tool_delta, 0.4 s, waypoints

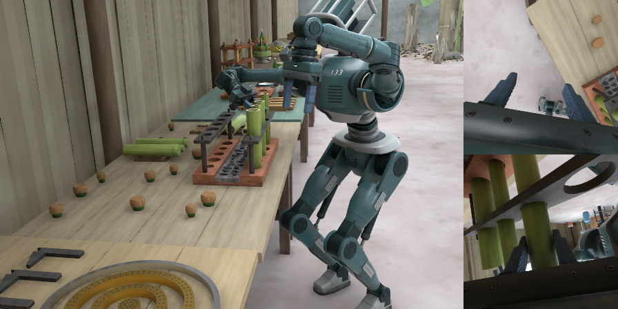R 89 394 1807, 64 50 -58, 67 0 75, 39. L 165 275 1299, -16 98 -8, -57 -2 82, 77. Base. Camera 1350, -1 30 95, 100 5 0

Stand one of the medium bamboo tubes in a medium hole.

R500500500501502500519 L501500500500500501500 B500500500
